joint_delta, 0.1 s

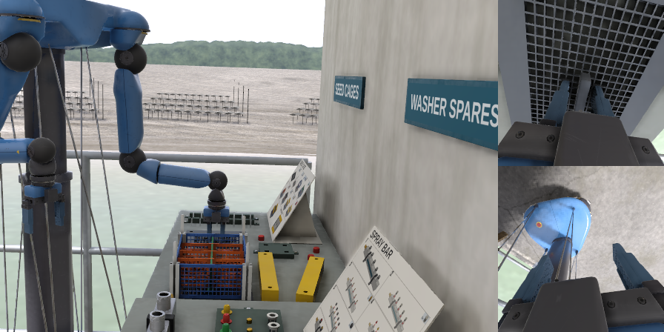R joints 0 -46 143 0 -97 0, 165 -215 995, 0 0 -100, 0 -100 0, 94. L joints 32 -5 90 0 -85 -86, 352 384 841, 0 0 -100, -81 -58 0, 36. Torso joints 831. Base. Camera 1493 -1158 1459, -54 83 -17, 83 55 4

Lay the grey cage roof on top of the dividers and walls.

R499500500500500501500 L502500498500504498500 B500500500
